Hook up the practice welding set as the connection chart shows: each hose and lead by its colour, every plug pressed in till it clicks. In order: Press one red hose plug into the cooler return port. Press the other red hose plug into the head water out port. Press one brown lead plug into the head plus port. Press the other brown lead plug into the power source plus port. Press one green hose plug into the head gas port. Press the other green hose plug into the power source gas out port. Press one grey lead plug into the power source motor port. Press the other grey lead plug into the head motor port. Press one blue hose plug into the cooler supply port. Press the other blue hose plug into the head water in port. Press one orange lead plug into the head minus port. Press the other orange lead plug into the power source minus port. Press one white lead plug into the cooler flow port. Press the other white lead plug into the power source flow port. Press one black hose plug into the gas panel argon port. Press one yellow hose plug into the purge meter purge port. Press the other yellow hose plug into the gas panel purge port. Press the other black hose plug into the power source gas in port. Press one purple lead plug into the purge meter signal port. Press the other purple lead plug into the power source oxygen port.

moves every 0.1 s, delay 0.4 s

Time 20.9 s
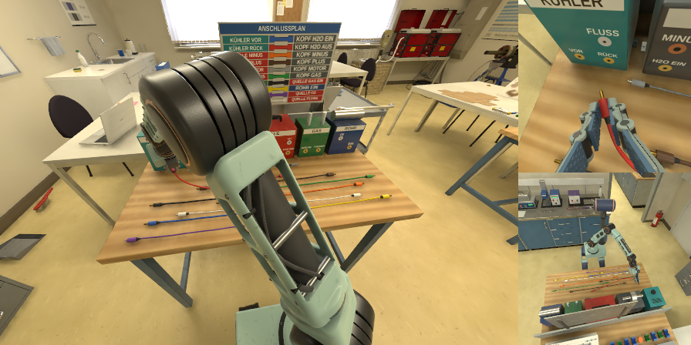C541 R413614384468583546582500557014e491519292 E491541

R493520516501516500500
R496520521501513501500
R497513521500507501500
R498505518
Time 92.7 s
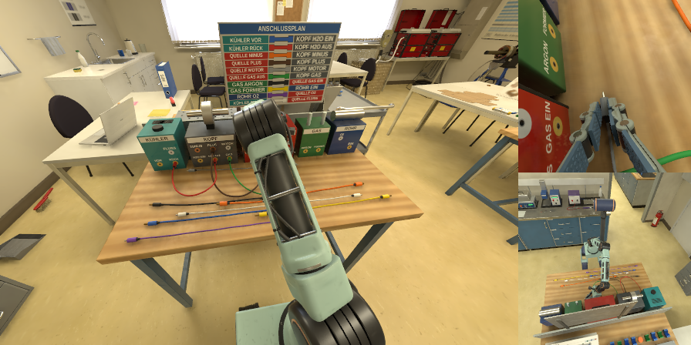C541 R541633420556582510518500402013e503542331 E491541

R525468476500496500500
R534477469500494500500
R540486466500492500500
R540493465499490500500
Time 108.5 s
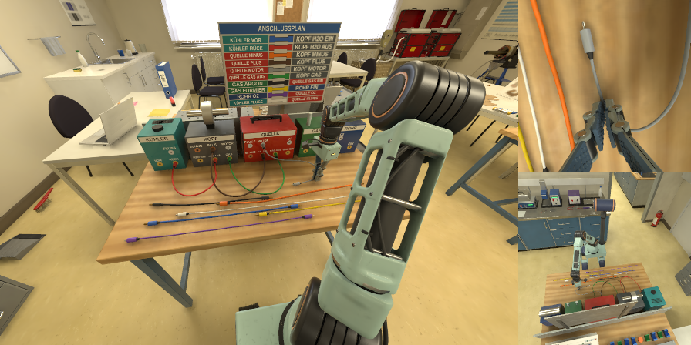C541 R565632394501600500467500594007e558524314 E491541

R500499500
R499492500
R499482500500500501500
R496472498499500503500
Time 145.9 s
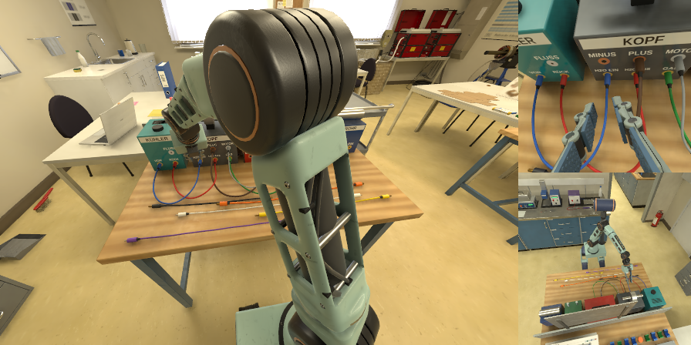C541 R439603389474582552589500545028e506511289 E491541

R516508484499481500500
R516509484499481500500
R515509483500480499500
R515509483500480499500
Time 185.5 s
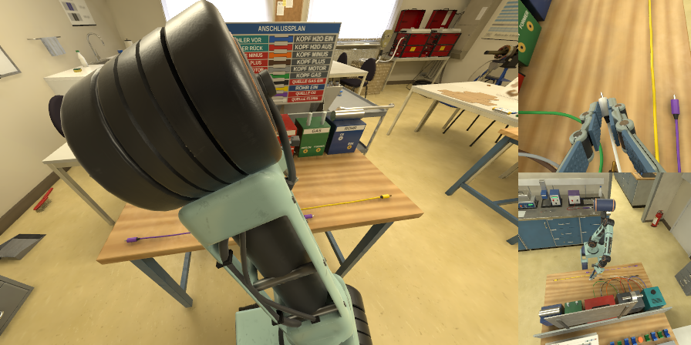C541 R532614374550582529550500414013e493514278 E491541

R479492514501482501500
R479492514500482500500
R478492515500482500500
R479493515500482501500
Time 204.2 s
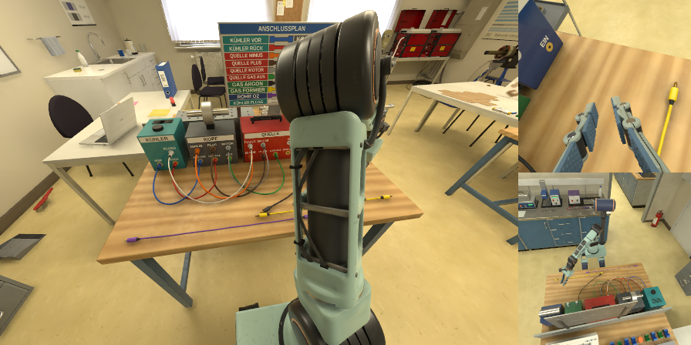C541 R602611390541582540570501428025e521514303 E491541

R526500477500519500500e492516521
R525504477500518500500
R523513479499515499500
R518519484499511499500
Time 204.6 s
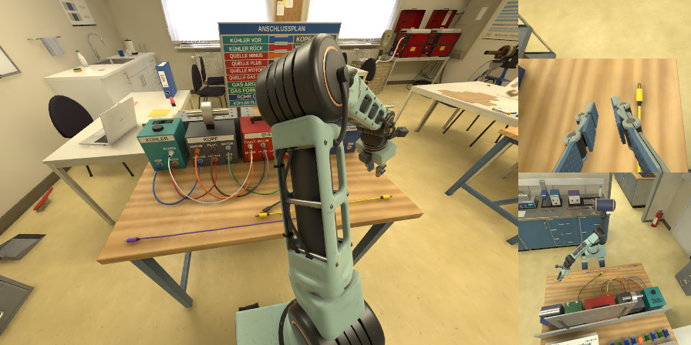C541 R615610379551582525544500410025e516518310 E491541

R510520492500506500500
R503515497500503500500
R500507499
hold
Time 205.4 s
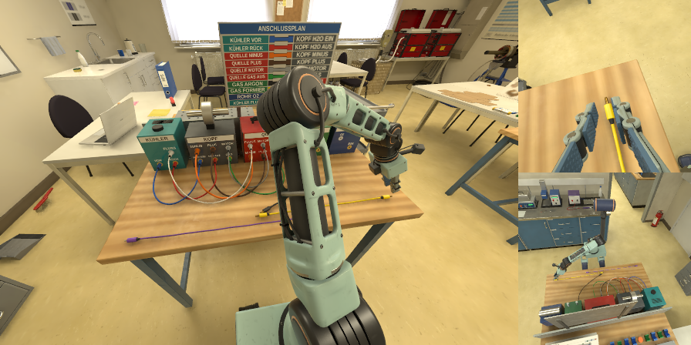C541 R627619369556582509517500401025e516528323 E491541

R501522500500500499500
R500518500
R500514500
R500510500
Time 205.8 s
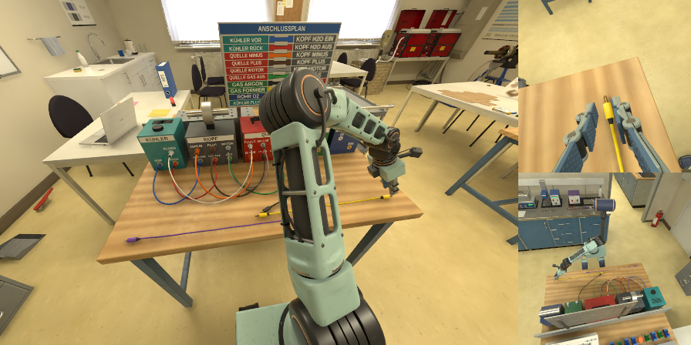C541 R627623369556582510517500402025e517529324 E491541

R499509500
hold
R500501500
hold
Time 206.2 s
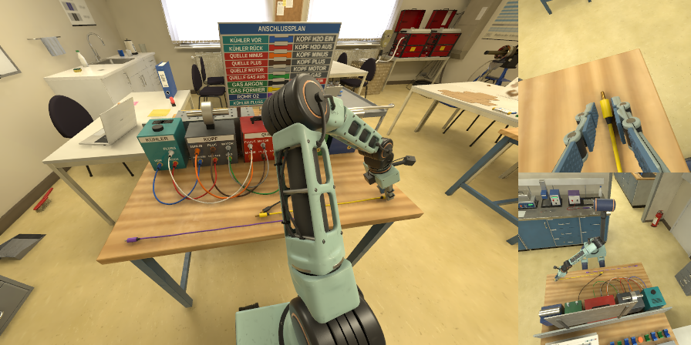C541 R627630369557582510517500401025e518532327 E491541

hold
R500500500500500500475
hold
hold
hold
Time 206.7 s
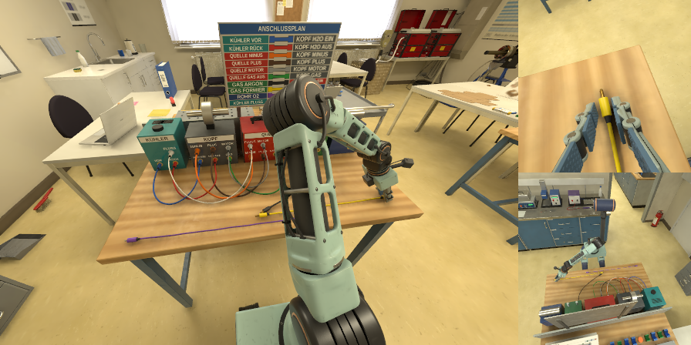C541 R627632369557582510517500402025e519532328 E491541

hold
hold
R500495500
R500487501
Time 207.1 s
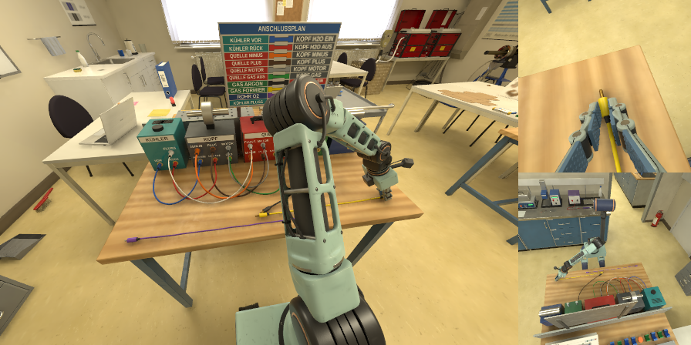C541 R627632369557582510517500402014e519532328 E491541

R500478504500497500500
R500471508499492500500
R500471512499488500500
R500477516499484500500
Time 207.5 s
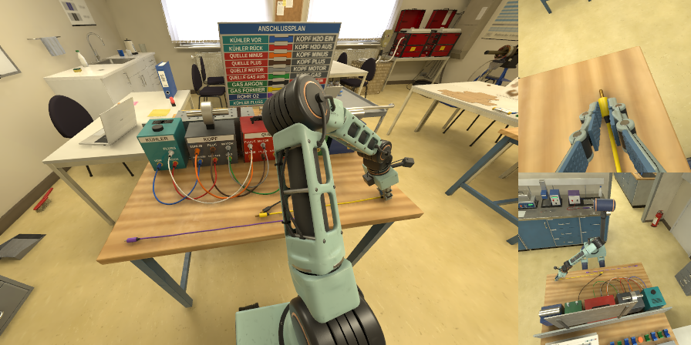C541 R627631369557582510517500402014e518532327 E491541

R499485520499482499500
R499491523499482499500
R499494524499482499500
R499495524499481499500
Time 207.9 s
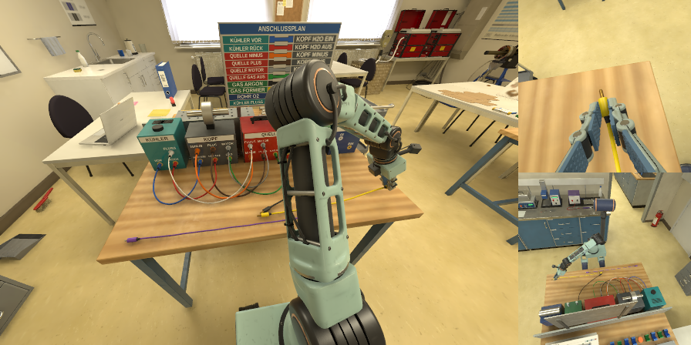C541 R627619373555582516530499405014e519526321 E491541

R498495524499481499500
R498496525499482499500
R498497525499482500500
R499498525499481499500
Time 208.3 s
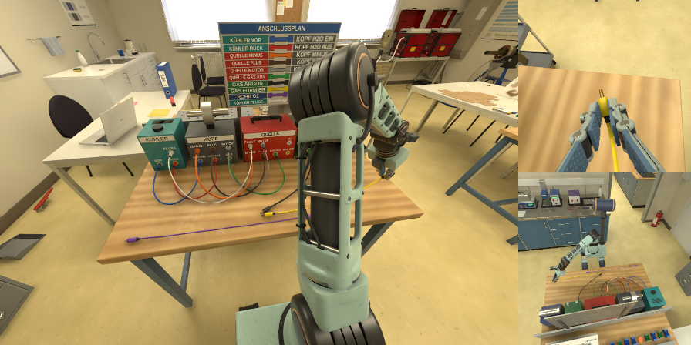C541 R626616382550582529555496416014e527520315 E491541

R499498525500481499500
R498499525500482499500
R498499524500482499500
R498500524499481498500
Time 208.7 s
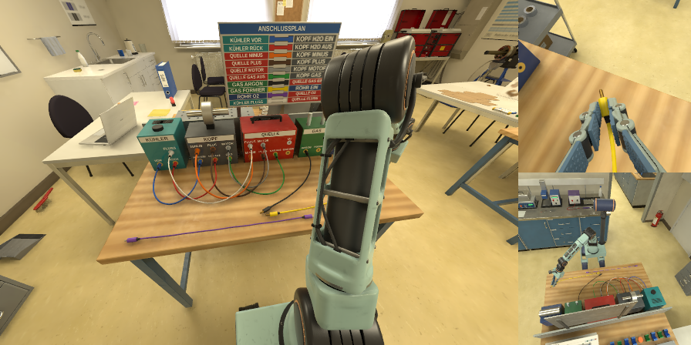C541 R625615393541582539575493435014e537518312 E491541

R499501524500481498500
R499502524500482499500
R499502524500482499500
R498505523500482498500e520514509
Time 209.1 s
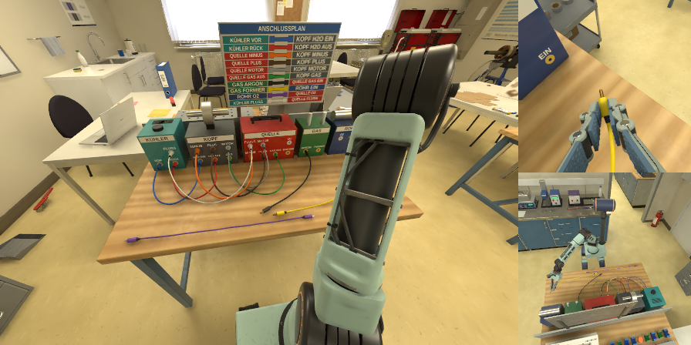C541 R625614403532582547589492455014e547519311 E491541

R498509522501482498500
R497513520501482498500
R498517519500483499500
R497520522500486499500
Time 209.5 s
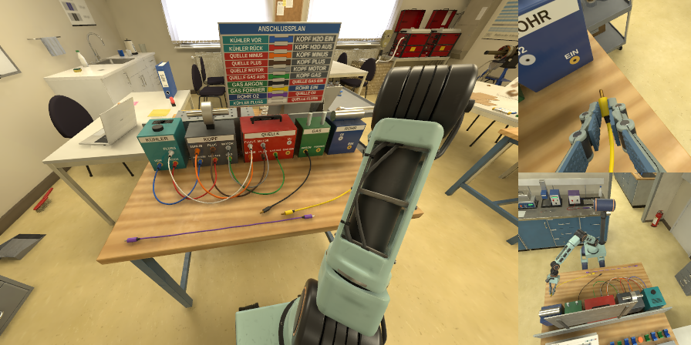C541 R624615415518582554598489484014e557523314 E491541

R497517522500490499500
R497509520
R497502514
hold
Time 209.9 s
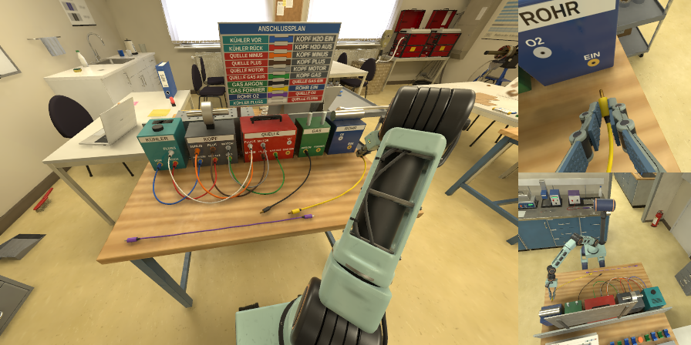C541 R623622423505582557599487510014e566531318 E491541

hold
R500499500501500500500
hold
hold
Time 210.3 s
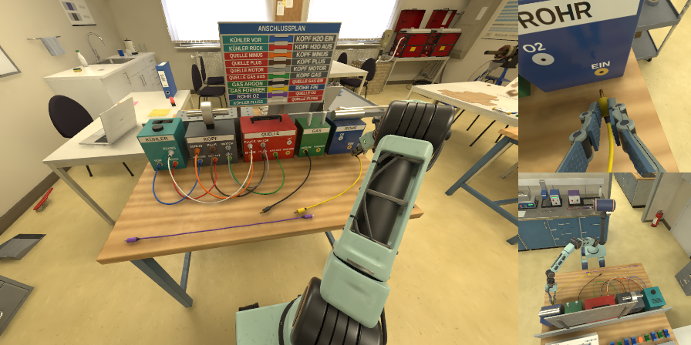C541 R621625431502582557598487516014e570538324 E491541

hold
R502500503
R504499506
R504500509
R502500510
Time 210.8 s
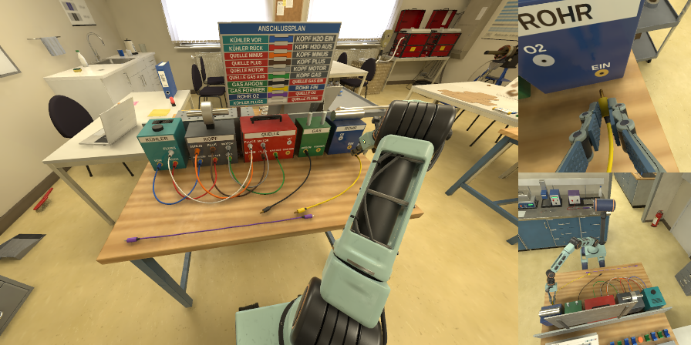C541 R621625431502581558598486516014e570538323 E491541

R500500510
R499499510
R499500510
R499500510
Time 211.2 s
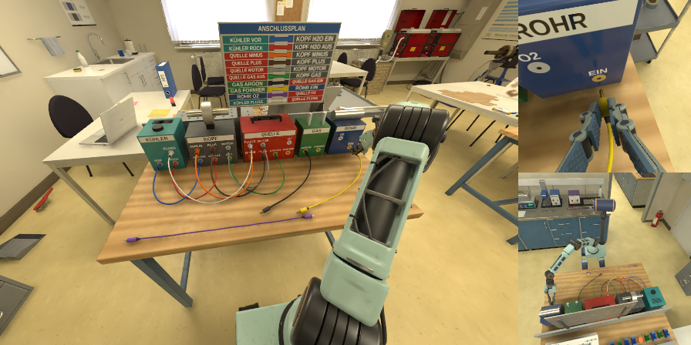C541 R622625434502582558598487516014e571541325 E491541

R499500510
R499500510
R499500511
R498500514
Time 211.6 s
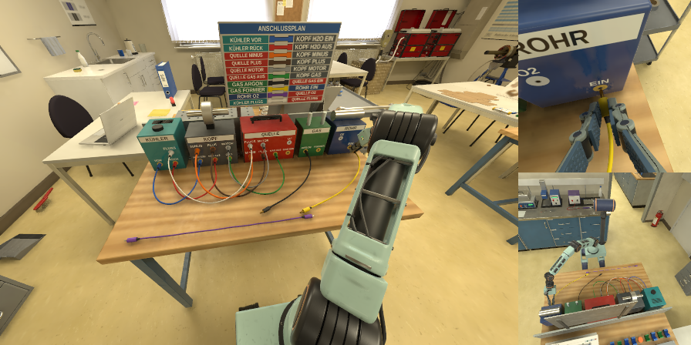C541 R622625438502582558598486516014e571544328 E491541

R498499514502500499500
R498499516
R498499515503500500500
hold
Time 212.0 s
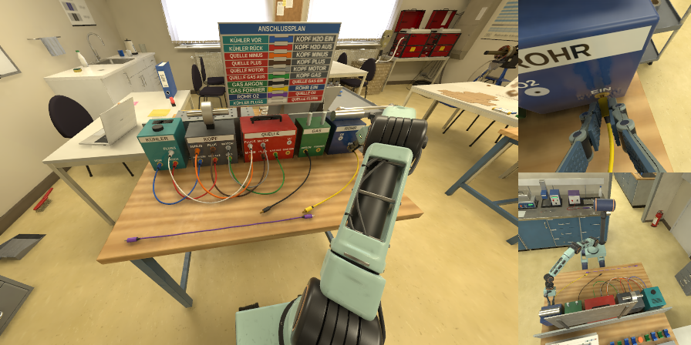C541 R621625441502582557598487517014e571548331 E491541

R499499509
R499499506
R500499502
R500499499
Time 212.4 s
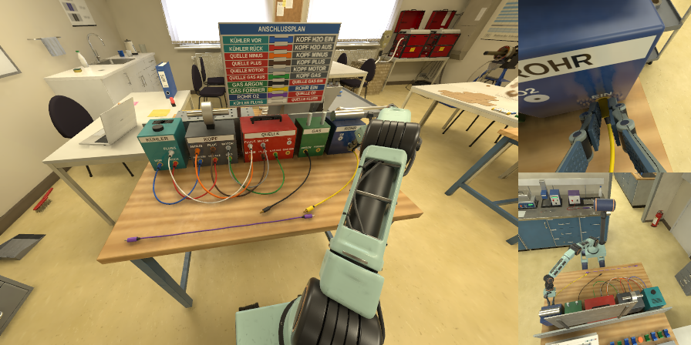C541 R621625443502583556598487517014e571551333 E491541

R500499499
R500499499
hold
hold
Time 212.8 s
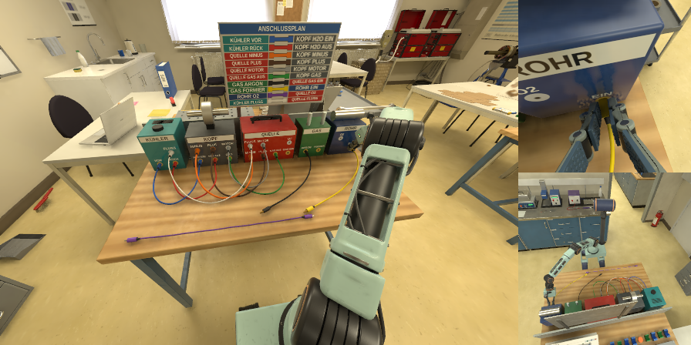C541 R621625443502582558598486516014e571549331 E491541

R500499499500500500511
hold
hold
hold
R500497497
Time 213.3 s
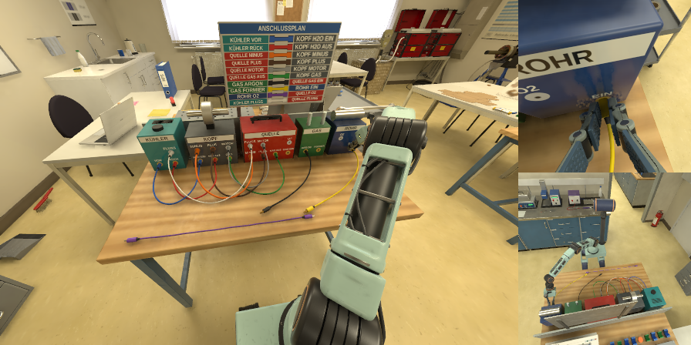C541 R621625442502581558598486516014e571548331 E491541

R499490492
R497481484500498500500
R493474475500496500500
R488475469499492501500
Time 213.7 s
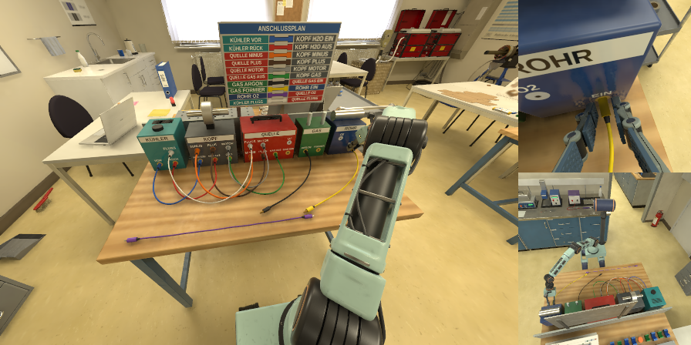C541 R621625442502581558598486516025e571548331 E491541

R482483469499486501500
R478493472499482501500
R477498473499481502500
R476499475499481502500e504492488
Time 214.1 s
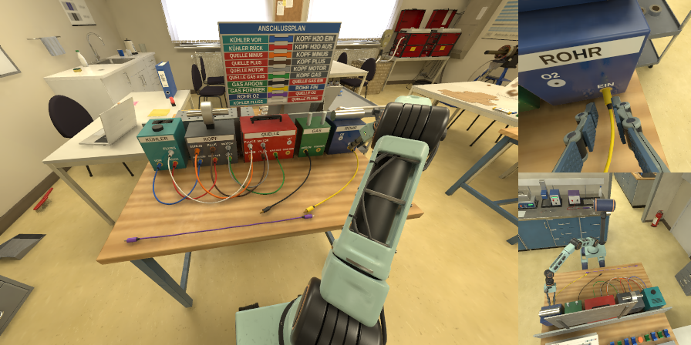C541 R619616434500581559597486520025e570540325 E491541

R477500475498481502500
R476500475498481501500
R477500475499481501500
R477500475498481502500
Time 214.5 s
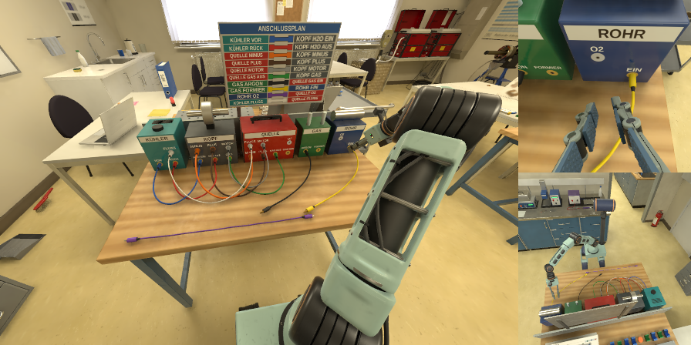C541 R610613422484581556589487544025e571531315 E491541

R477499475498481502500
R478500475498481501500
R477500475498482501500
R477500475498482501500
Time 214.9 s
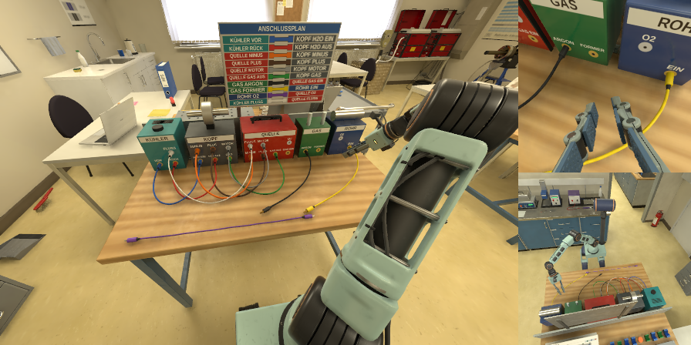C541 R601612412470582549576489564025e572528310 E491541

R477499475498481501500
R478499475498481501500
R478500475498481501500
R477499475498481501500
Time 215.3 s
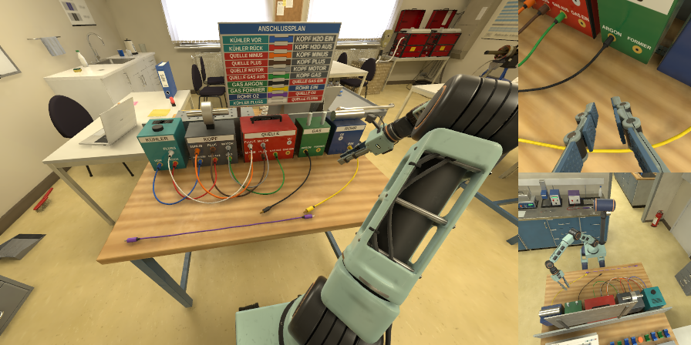C541 R592612401457582537556492583025e572526307 E491541

R477499475498481501500
R478499475498482500500
R478499475498482500500
R477499474498481500500
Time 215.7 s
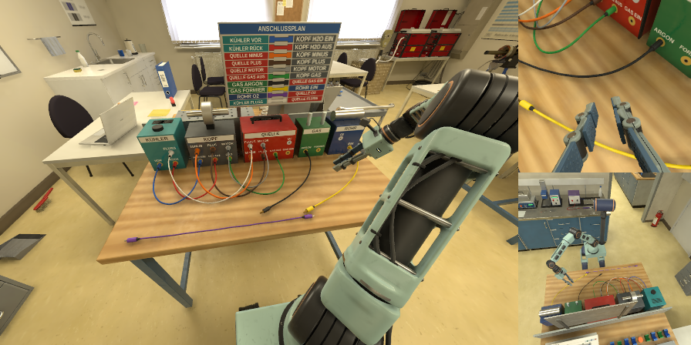C541 R581611389447582520527494596025e571524306 E491541

R478499475498481500500
R477499475498481500500
R478499475498482500500
R478500474498482500500
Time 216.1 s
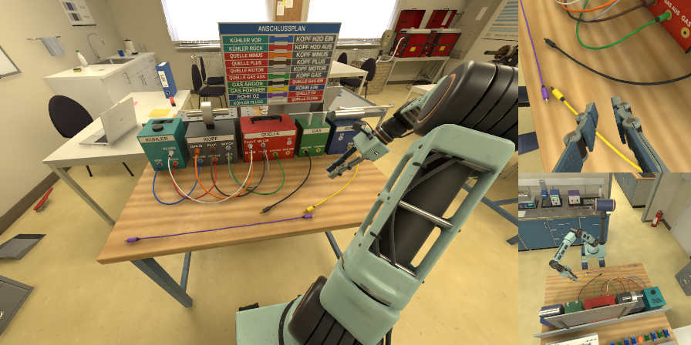C541 R571611377443582504500496600025e569522304 E491541

R478500475498481500500
R478505475498483500500
R479514476499486500500
R484519482499490500500
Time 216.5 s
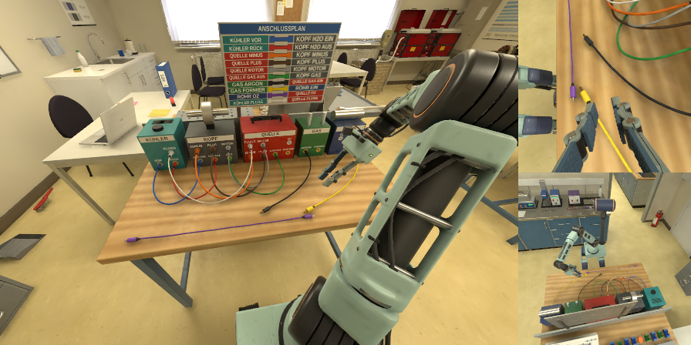C541 R562610366445582486473498596025e565519302 E491541

R491519491499494500500
R498515497
hold
hold
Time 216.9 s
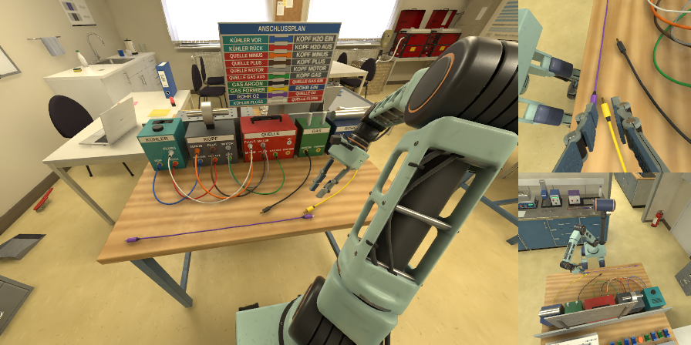C541 R553614355450582473451499587025e560517301 E491541

hold
R500500501
R500501501
R500507500
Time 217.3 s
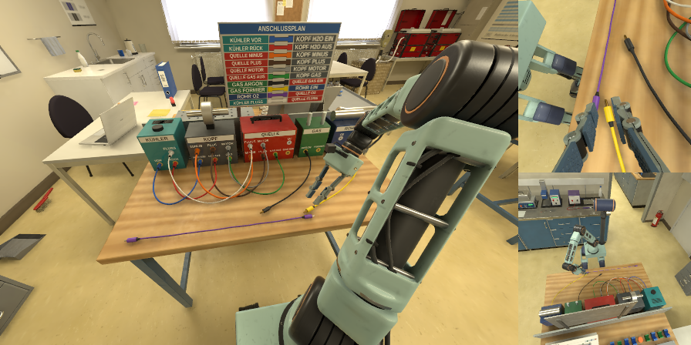C541 R551619354451582470448500586025e560517302 E491541

R501514500
R501520500
R501522501
R501518500
R500514500
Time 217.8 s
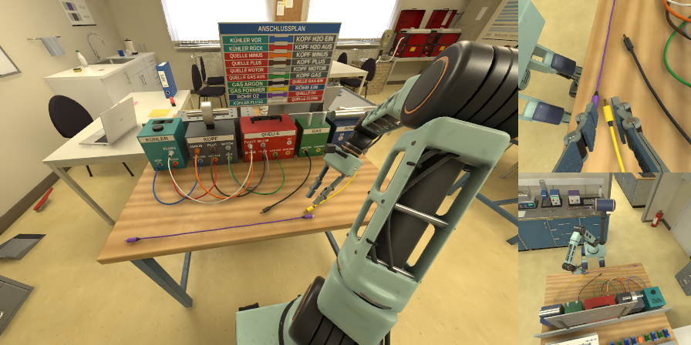C541 R551620354451582470448500586025e561518303 E491541

R500511500
R500508500
R500504500
hold
